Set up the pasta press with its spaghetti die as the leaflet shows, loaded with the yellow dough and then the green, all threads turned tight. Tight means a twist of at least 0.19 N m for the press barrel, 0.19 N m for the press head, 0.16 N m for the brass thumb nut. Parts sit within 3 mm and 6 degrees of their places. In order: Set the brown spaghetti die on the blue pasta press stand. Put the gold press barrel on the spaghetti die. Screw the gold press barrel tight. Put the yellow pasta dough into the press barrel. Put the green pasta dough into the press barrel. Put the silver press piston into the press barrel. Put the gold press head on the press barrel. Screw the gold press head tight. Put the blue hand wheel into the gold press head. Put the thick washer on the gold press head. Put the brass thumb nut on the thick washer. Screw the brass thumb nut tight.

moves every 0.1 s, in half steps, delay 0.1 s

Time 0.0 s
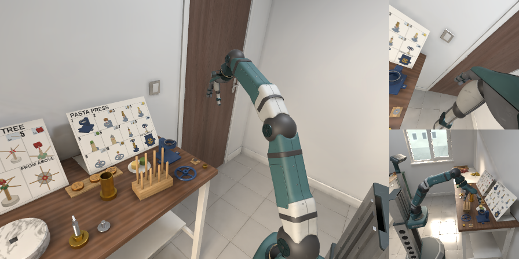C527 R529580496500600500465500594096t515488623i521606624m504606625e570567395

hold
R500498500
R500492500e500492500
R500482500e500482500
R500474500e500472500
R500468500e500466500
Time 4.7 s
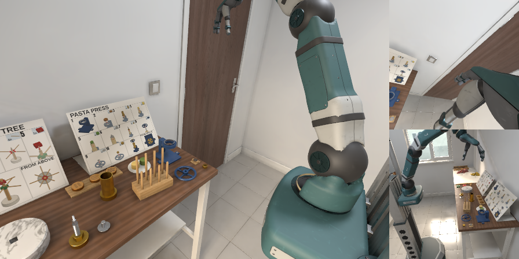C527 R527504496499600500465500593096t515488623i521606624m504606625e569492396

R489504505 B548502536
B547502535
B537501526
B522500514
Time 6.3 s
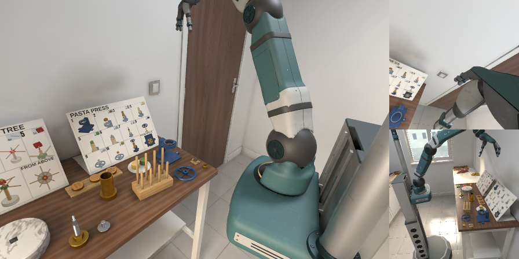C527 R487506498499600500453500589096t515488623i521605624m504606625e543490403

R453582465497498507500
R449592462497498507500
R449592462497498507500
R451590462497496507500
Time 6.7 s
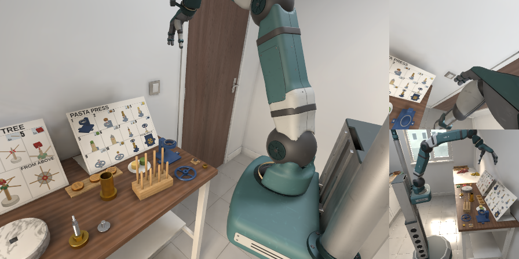C527 R478523491495600498452499588096t515489623i521605624m504606625e545486395

R448590460497496507500
R448592460497498507500
R449592462497498507500
R449590462497498507500
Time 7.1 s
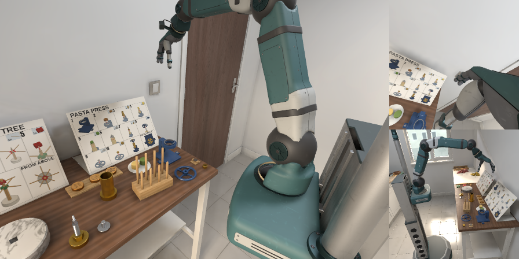C527 R468542483491600496450499587096t515489623i521605624m504605625e543485391

R449590462497498507500
R448592460497496507500
R446592461497496507500
R449592462497498507500
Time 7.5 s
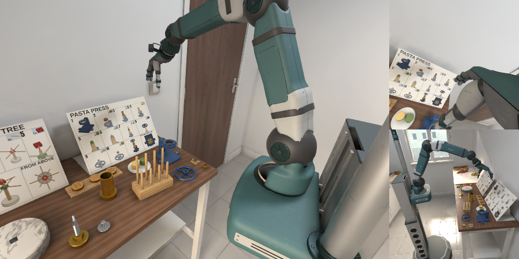C527 R457561475486599494449498586096t515489623i521605624m504605625e539487392

R449592462495498507500
R448592460495498507500
R449592462497498507500
R449592462497498507500
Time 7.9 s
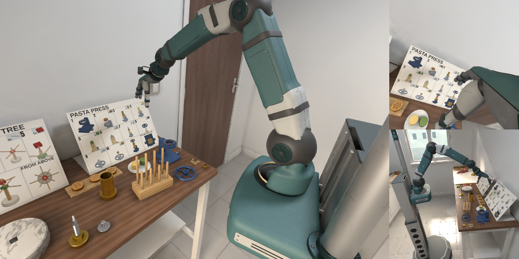C527 R446581468482598491447498585096t515489623i521605624m504605625e531491395

R448592460495498507500
R451592462495498505500
R449592462495498505500
R449592462495498507500
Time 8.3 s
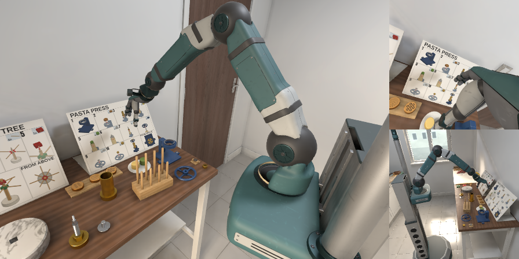C527 R436600460478597488446498584096t515489623i521605624m504605625e521499399

R449592462497498507500
R450590460495498507500
R451590462495498507500
R449592462495498505500
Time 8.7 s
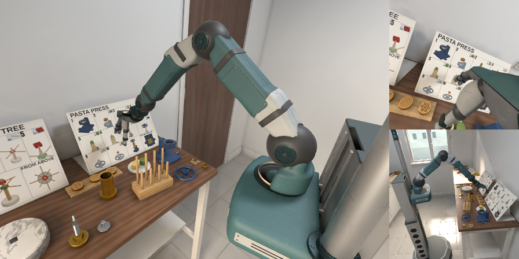C527 R425620452474595484445499583096t515489623i521605624m504605625e510510401

R449590464495498505500
R453586465495498507500
R458578468
R468560476497500505500
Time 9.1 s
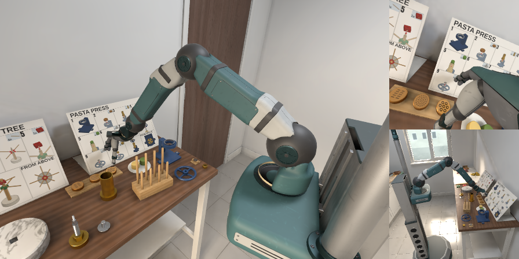C527 R414639444471594481443500582096t515489623i521605624m504605625e499525402

R476542483
R488522490498500502500
hold
hold
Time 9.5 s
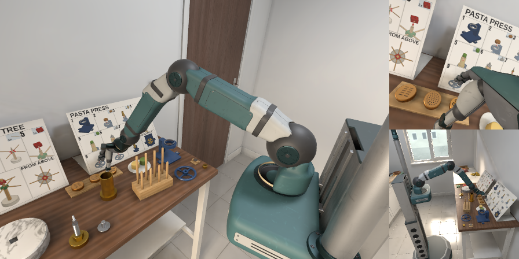C527 R409649440469593479443500582096t515489623i521605624m504605625e494534402

R500500500
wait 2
Ri499501500m500493500
Rt500499500i497501500m500467494
Ri495500500m501445473
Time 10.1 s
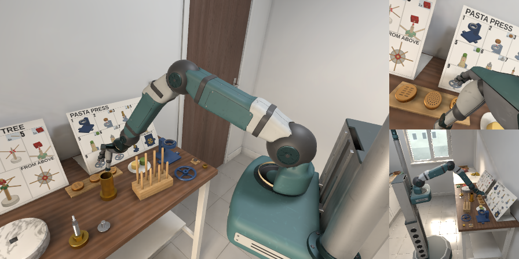C527 R409649440469593479443500582096t515489623i521606624m504600625e494534402

Ri495500500m502451457
Rm502474461
hold
Rm500498493
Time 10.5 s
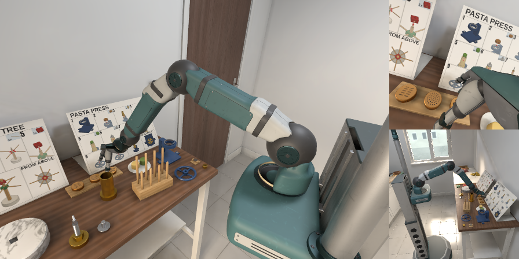C527 R409649440469593479443500582071t515488623i515604624m506544581e494534402

Rm500500495
R500502498t500505501i500493501m500500496
R492508493500498500500t500511501i500487501
R485516487500496500500t500514501i500489500
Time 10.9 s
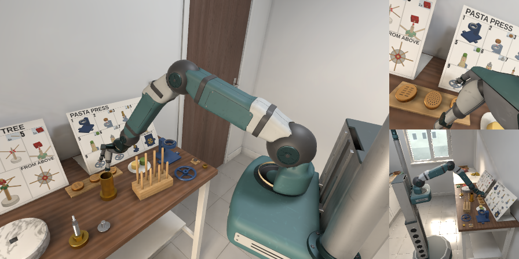C527 R408649440469593479443500582065t515491624i515598626m506544575e494534402

R480522482500496500500t500513500i500493499
R480524482500496500500t500505500i500501499
R482522485500496500500t500512500i500490500m500500498
R485520489t500504500i500496500m501500500
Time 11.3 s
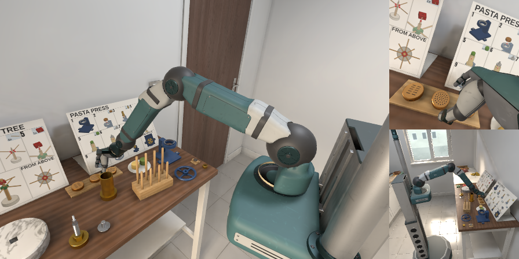C527 R404653436470593478441500580047t515505624i515590625m506544574e492539400

R488520490500498500500t501515500i501486500m500500499
R490520490500498500500t500498500i500501500m500500501
R490518492
R490518492500498500500
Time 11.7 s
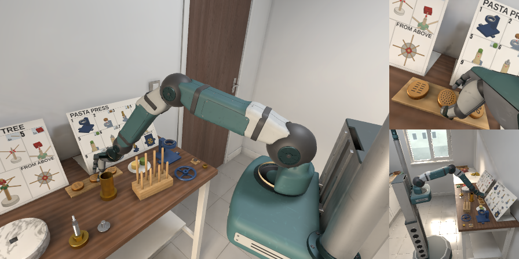C527 R402658434471593477439500579034t515513625i515581626m506544574e490544400

R495512495
R498504498t500499500
hold
hold
Rt500504500i500496500
